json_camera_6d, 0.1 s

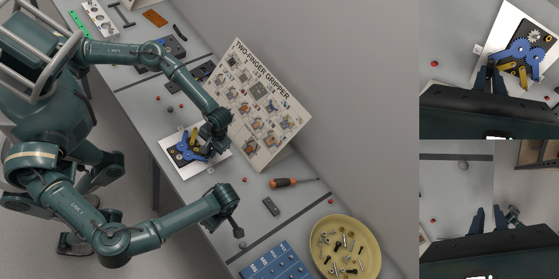R 15 263 1135, -12 53 84, -66 58 -47, 22. L 4 45 1321, -13 53 84, -71 -64 29, 15. Base. Camera 1995, 13 -53 -84
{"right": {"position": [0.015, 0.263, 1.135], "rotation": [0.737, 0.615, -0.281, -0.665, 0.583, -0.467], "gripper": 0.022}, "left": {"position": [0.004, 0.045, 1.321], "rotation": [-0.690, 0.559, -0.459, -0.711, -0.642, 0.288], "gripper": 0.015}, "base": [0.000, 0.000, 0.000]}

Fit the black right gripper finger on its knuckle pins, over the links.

{"right": {"position": [0.015, 0.263, 1.135], "rotation": [0.737, 0.615, -0.281, -0.665, 0.583, -0.467], "gripper": 0.022}, "left": {"position": [0.005, 0.045, 1.323], "rotation": [-0.690, 0.559, -0.460, -0.712, -0.639, 0.293], "gripper": 0.000}, "base": [0.000, 0.000, 0.000]}
